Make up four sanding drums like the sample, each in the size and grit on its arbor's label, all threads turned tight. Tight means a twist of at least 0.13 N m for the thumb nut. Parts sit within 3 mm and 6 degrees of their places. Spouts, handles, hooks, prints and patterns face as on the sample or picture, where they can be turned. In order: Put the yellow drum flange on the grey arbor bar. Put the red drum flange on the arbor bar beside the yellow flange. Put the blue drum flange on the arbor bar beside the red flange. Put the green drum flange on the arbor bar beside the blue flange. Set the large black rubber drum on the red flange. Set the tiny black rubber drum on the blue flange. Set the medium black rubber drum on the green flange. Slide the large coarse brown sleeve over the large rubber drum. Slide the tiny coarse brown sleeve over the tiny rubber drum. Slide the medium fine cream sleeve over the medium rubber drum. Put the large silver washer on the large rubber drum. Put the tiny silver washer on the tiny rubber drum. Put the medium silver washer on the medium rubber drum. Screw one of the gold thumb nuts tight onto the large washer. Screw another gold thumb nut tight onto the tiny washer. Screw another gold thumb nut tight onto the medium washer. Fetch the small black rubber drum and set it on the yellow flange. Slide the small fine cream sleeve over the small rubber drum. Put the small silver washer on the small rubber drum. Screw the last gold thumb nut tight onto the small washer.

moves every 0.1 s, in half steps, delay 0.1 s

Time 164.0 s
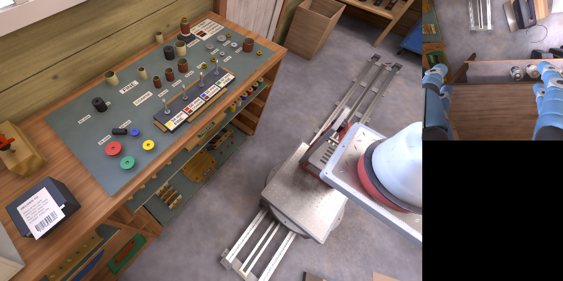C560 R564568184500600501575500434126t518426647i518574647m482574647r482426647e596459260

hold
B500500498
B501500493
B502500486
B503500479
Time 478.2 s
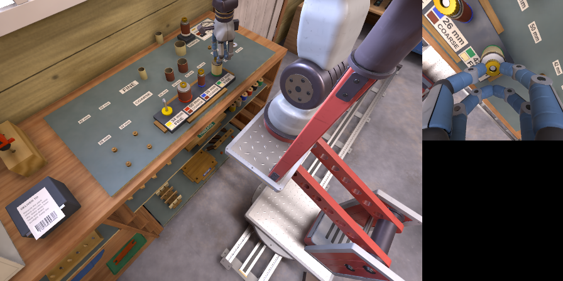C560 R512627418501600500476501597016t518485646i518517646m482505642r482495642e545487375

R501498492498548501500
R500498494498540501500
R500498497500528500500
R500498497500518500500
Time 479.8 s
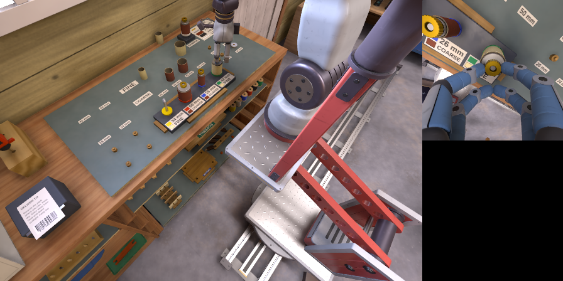C560 R512627416501600499507501600021t518482646i518520647m482507643r482493643e546487374

Rt500493500i500506500m500511502r500489502
Ri500506500m500513503r500487503
Rt501497500i500503500m500512503r500488503
Ri500499500m500508502r500492502
Ri500499500
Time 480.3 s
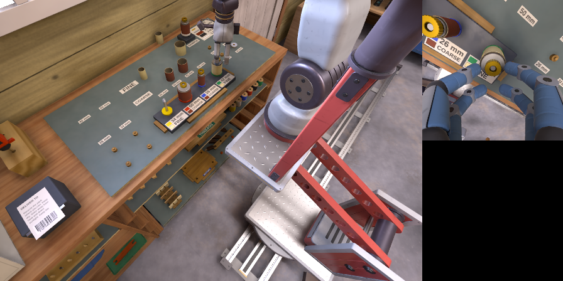C560 R512627416501600499508501600033t518476646i518525647m482519645r482481645e546487374

Rr500497501
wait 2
R500488500t500497500i500503500m500504500r500497500
R500474500501494502500t500493500i500506500m500507500r500493500
R500472500505470503500t500490500i500509500m500510500r500490500
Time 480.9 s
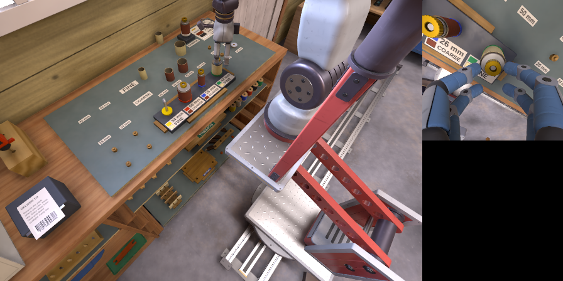C560 R512626416501600499508501600033t519476646i518524647m482523646r482476647e546487374

R500476500511444504500t500489500i500511500m500511500r500489500
R499476498514426501500t500489500i500512500m500512500r500488500
R496474498514418498500t500489500i500512500m500512500r500488500
R494474500515414495500t500489500i500512500m500512500r500488500
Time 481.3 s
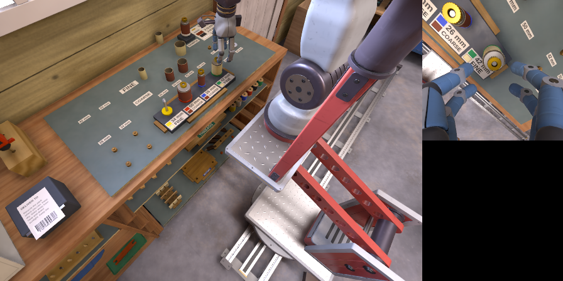C560 R511620416498600506472494596057t519463646i518536647m482535646r482464647e551484367

R494472500515412493500t500489500i500512500m500512500r500488500
R494474500515414493500t500491500i500510500m500510500r500490500
R493474498513414491500t500494500m500507500
R492474499515414490500
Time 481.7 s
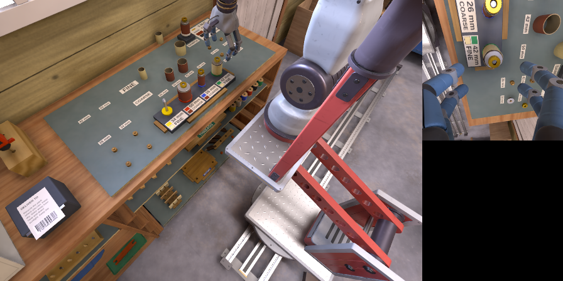C560 R510615416495599514421488560084t519450646i518550647m482549646r482450647e556483360

R493474501517416489500
R493476501515422487500
R492480499514430488500
R493488501509446489500
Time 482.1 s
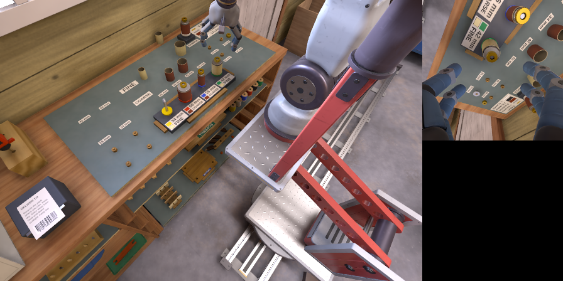C560 R509609417492597521400492502089t519447646i518552647m482553646r482448647e560482355

R496496501508460491500
R496502501505476493500
R499504498502488496500
R500502500499496498500
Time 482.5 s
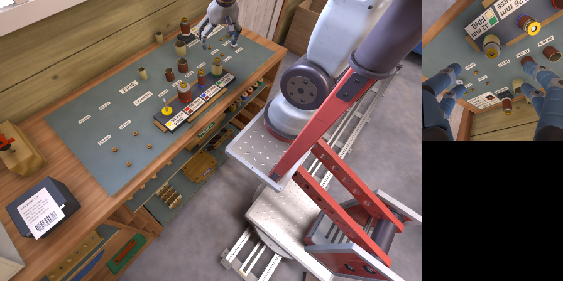C560 R507608417492597524405499470089t519447646i518552647m482553646r482448647e561482354

R500500500
R498500501500500500500
hold
hold
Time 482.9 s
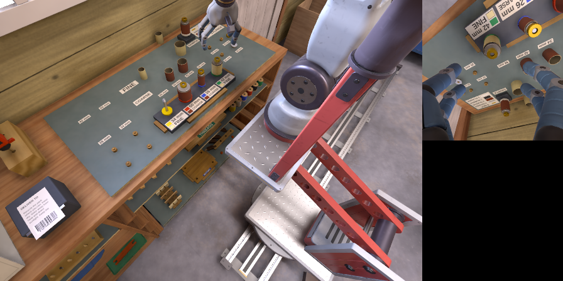C560 R507608417492597524405500468089t519447646i518552647m482553646r482448647e561482354

hold
B500497502
B500493507
B500488512
B500482517
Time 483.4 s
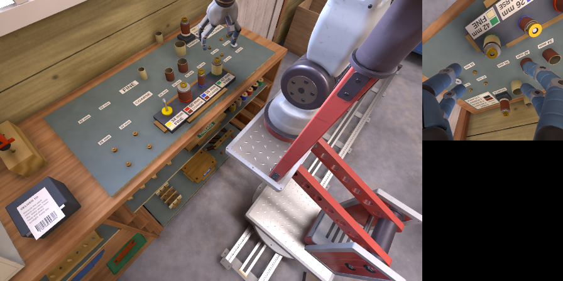C560 R507608417492597524405500468089t519447646i518552647m482553646r482448647e561482355

B499477522
B499471527
B498467531
B496462535
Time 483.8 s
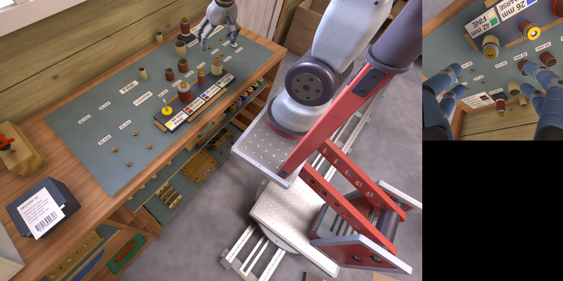C560 R506608417490597523408500462089t519447646i518552647m482553646r482448647e564482358

B495457539
B494452543
R502500499 B492447546
B489444549
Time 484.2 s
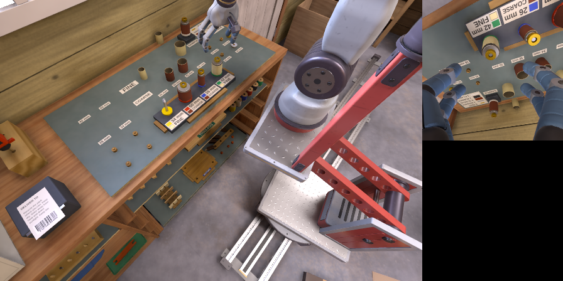C560 R507608416488597522413500452089t519447646i518552647m482553646r482448647e571482364

B486440552
B483437555
B479435558
B475434559
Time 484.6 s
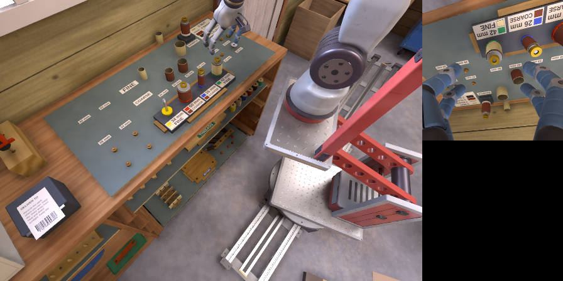C560 R512608414485597520421500439089t519447646i518552647m482553646r482448647e583482373

B472433560
B469432561
B465433562
B462435562
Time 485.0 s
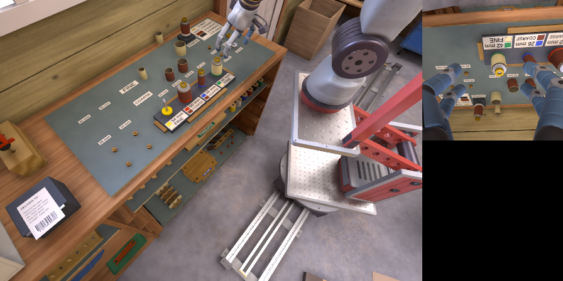C560 R522608411481597517433500426089t519447646i518552647m482553646r482448647e599482382

B460437562
B457440561
B455443560
B454447558
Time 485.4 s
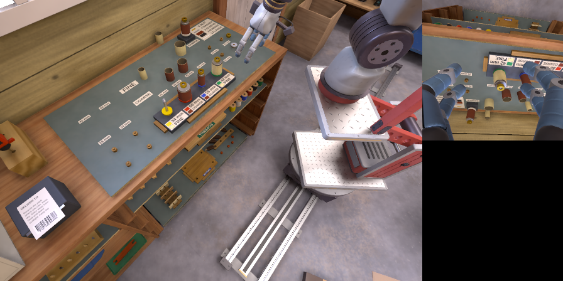C560 R538608406479597513448500415089t519447646i518552647m482553646r482448647e619482392

B454451556
B455456554
B456460552
B457465549
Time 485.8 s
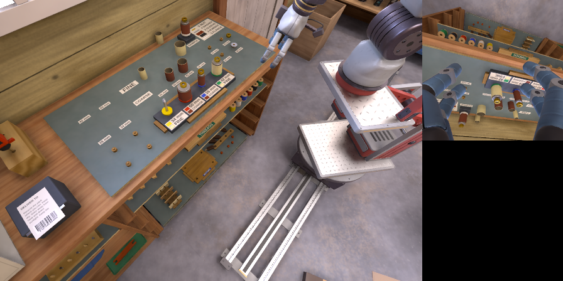C560 R556608401477597509463500407089t519447646i518552647m482553646r482448647e639482401

B459469545
B462473542
B465477538
B469481534
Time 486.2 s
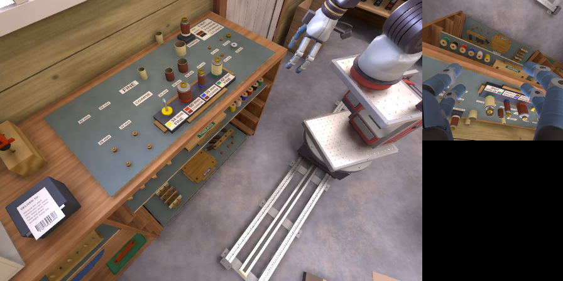C560 R574608395476597506476500403089t519447646i518552647m482553646r482448647e656482407

B473484529
B477487524
B481490520
B486493515
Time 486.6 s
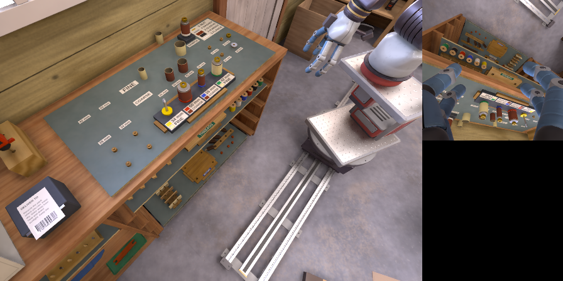C560 R587608392475597504485500401089t519447646i518552647m482553646r482448647e667482411

B491496510
B495498505
hold
hold
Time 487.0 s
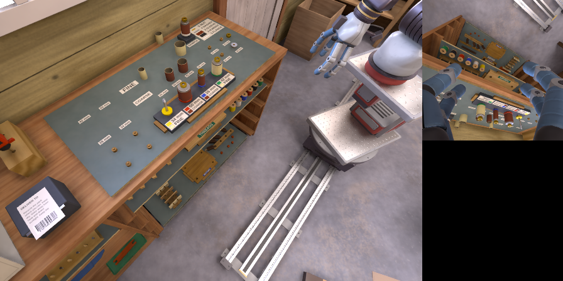C560 R592608390475597503488500401089t519447646i518552647m482553646r482448647e672482412

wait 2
E503499
E521490
E548477
E571465
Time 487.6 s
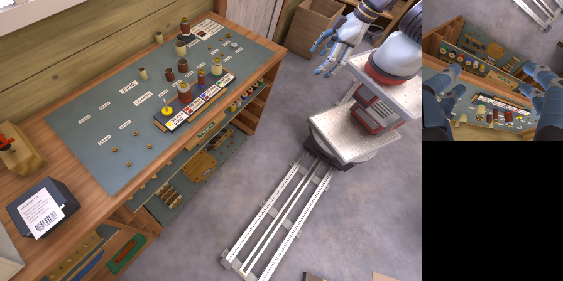C560 R592608391475597503488500401089t519447646i518552647m482553646r482448647e672482412

E575463
E556472
hold
hold
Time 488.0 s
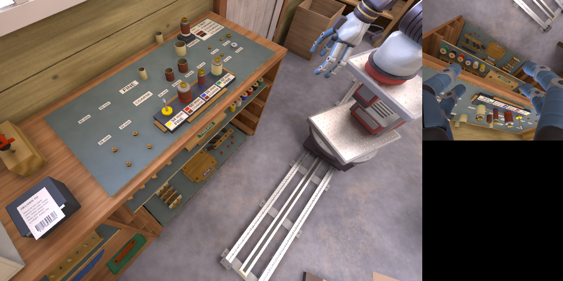C560 R592608391475597503488500401089t519447646i518552647m482553646r482448647e672482412

hold
hold
hold
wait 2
R500504500
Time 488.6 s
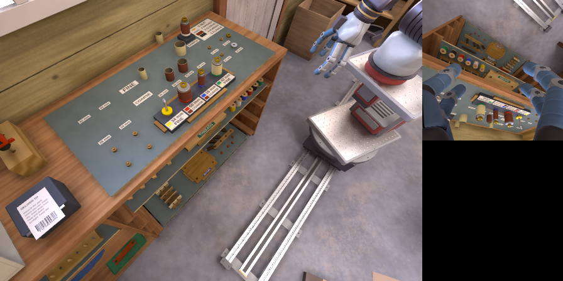C560 R592608391475597503488500401089t519447646i518552647m482553646r482448647e672482412

R499510499e499510499
R499518499e500520500
R499526499e500528500
R500534500e500534500
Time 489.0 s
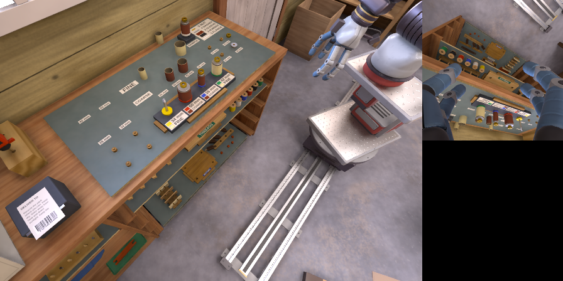C560 R592611390475597503488500401089t519447646i518552647m482553646r482448647e671484412

R497542500e499540499
R499548501e494544497
R500554500e490542496
R500550500e494542497
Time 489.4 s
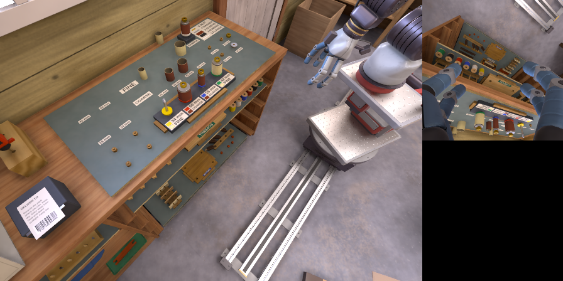C560 R592622390475597503488500401089t519447646i518552647m482553646r482448647e670494411

R500546500e499542499
R501542501e501542499
R501542501e500542500
R500540500e503542500
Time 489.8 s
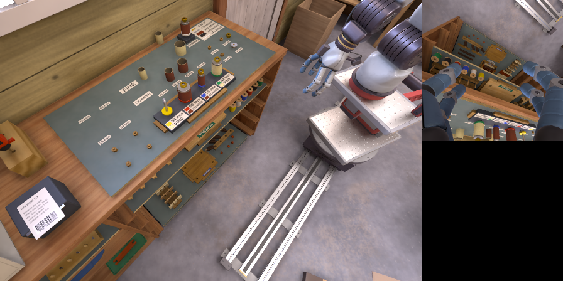C560 R592631391475597503488500401089t519447646i518552647m482553646r482448647e669501411

R500542500e503542500
R500544500e500542500
R500542500e500542500
R501542499e500542500
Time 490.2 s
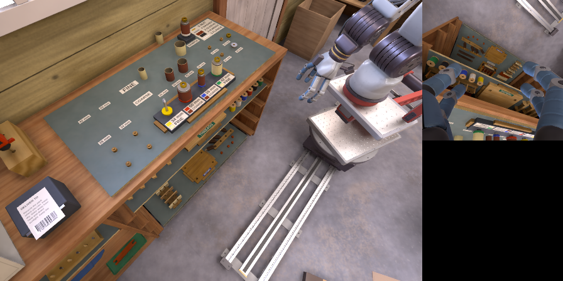C560 R592640391475597503488500401089t519447646i518552647m482553646r482448647e669510411

R503542500e503542500
R501540501e503542500
R501542501e500542500
R500542500e500542500
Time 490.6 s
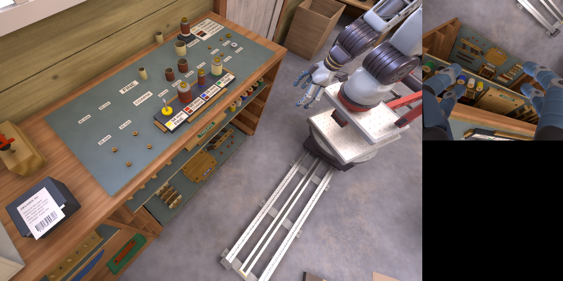C560 R592648391475597503488500401089t519447646i518552647m482553646r482448647e670519411

R500544500e500542500
R500540500e503542500
R500542500e501542501
R500542500e501542501
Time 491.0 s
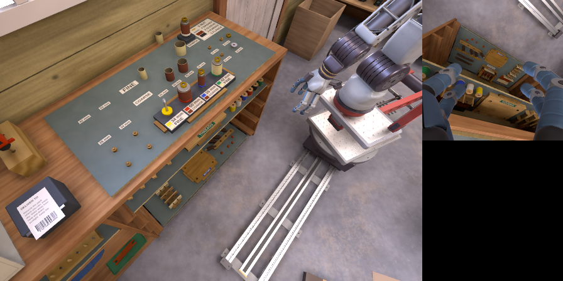C560 R592658391475597503488500401089t519447646i518552647m482553646r482448647e670528411

R501544501e501542501
R501540501e503542500
R500540500e503542500
R500540500e501542501
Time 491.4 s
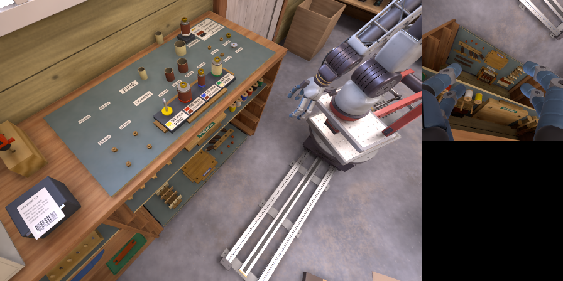C560 R592667391475597503488500401089t519447646i518552647m482553646r482448647e670537411

R500540500e501542501
R500540500e501542501
R501544499e500542500
R501542499e501542501
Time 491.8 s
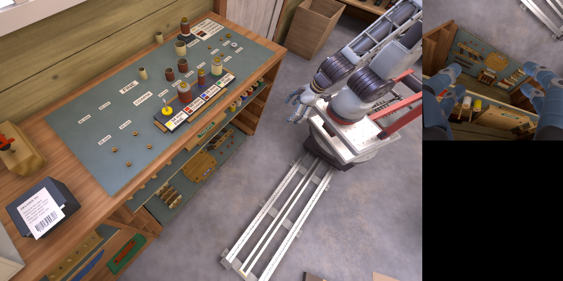C560 R592675391475597503488500401089t519447646i518552647m482553646r482448647e670546411

R500536500e506542503
R499528501e511542505
R500518500e509528503
R500510500e501512501
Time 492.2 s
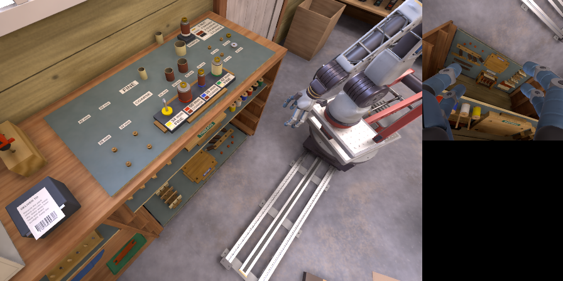C560 R592682391475597503488500401089t519447646i518552647m482553646r482448647e671555412

R499504499
hold
hold
hold
R501504501
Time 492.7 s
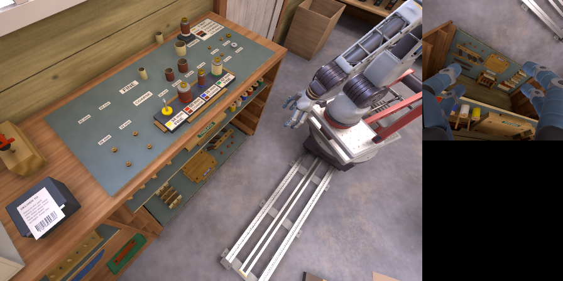C560 R592683391475597503488500401089t519447646i518552647m482553646r482448647e671557412

R501516501e501516501
R501532501e504534501
R503546500e501544501
R503554500e493544499
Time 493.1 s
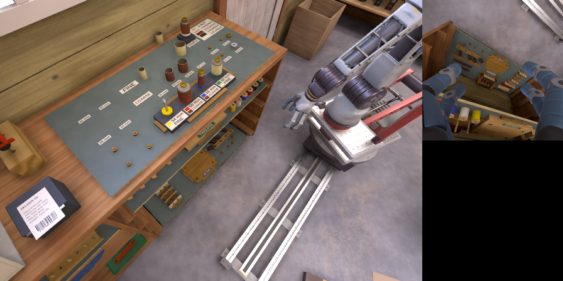C560 R592687391475597503488500401089t519447646i518552647m482553646r482448647e671560412

R501550501e496542499
R501544501e499542501
R500540500e501542501
R499542499e500542500
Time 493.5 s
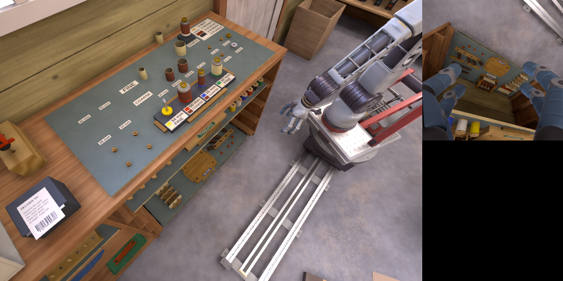C560 R593697391475597503488500401089t519447646i518552647m482553646r482448647e671569412

R499540499e501542501
R500540500e501542501
R499532499e506542503
R496518499e507530504
